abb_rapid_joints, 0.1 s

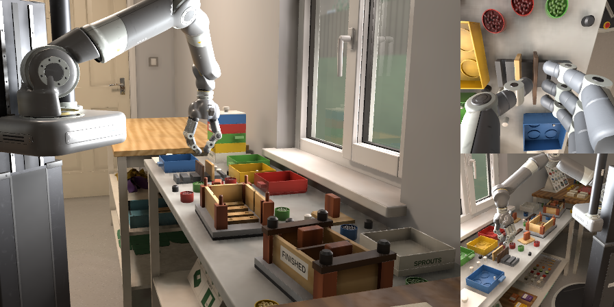R joints -57 58 45 81 -61 72 -134, 106 627 890, -5 -5 -100, -72 -69 7, 12, tips 0 -19 175, 30 17 178, 0 17 178, -30 17 178. Torso joints 778. Base. Camera 957 -800 1176, -45 87 -18, 89 46 0
MoveAbsJ [-57.0,58.4,45.3,81.1,-60.5,72.0,-134.2], vmax, fine, tool0;
g_MoveTo 12.5;
Set_thumb [0.0,-19.0,175.5];
Set_index [30.3,17.0,177.8];
Set_middle [0.0,16.8,177.6];
Set_ring [-30.3,17.3,177.7];
Set_torso [778.0];
Set_base [0.0,0.0,0.0];

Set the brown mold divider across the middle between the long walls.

MoveAbsJ [-60.3,61.5,44.3,77.6,-61.3,71.2,-132.8], vmax, fine, tool0;
g_MoveTo 12.8;
Set_thumb [0.0,-19.2,175.5];
Set_index [30.3,17.2,177.9];
Set_middle [0.0,16.6,177.3];
Set_ring [-30.3,17.2,177.7];
